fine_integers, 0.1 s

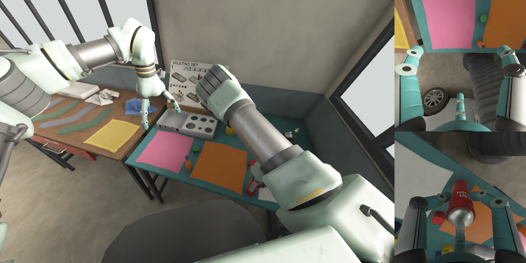R 294 -323 88, 0 0 -100, 48 88 0, 38, tips 0 -27 146, 24 14 146, -22 12 146. L 550 47 347, 0 0 -100, 0 -100 0, 142, tips 0 82 147, 71 -41 147, -71 -41 147. Base. Head -12 45. Camera 107 -18 661, 69 -15 -71, -21 -98 0
29408,-32325,8826,-7752,-30428,48,3804,0,-2749,14572,2423,1427,14621,-2221,1241,14589,54996,4651,34739,31413,47,-25,14210,0,8201,14657,7109,-4105,14653,-7109,-4105,14653,0,0,0,-2152,7802

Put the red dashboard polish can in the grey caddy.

29540,-32448,12114,-7756,-30431,56,2324,0,-559,13598,-520,-449,12910,552,-99,12991,54991,4653,34744,31409,47,-5,14210,0,8201,14656,7109,-4105,14653,-7109,-4105,14653,-1,10,7,-2152,7802
